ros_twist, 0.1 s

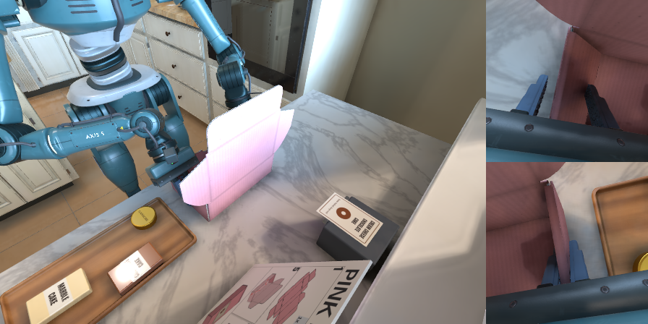R 477 -86 29, 57 1 -82, 0 -100 -1, 9. L 472 139 57, 37 1 -93, 0 -100 -1, 54. Base. Camera 822 -264 511, -50 52 -69, 72 70 1

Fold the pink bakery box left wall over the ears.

right_twist: {linear: {x: 0.000, y: 0.000, z: 0.000}, angular: {x: 0.00, y: 0.00, z: 0.00}}
right_gripper: {position: 0.000}
left_twist: {linear: {x: 0.008, y: 0.014, z: -0.082}, angular: {x: 0.08, y: -0.48, z: -0.09}}
left_gripper: {position: 0.014}
cmd_vel: {linear: {x: 0.000, y: 0.000}, angular: {z: 0.00}}
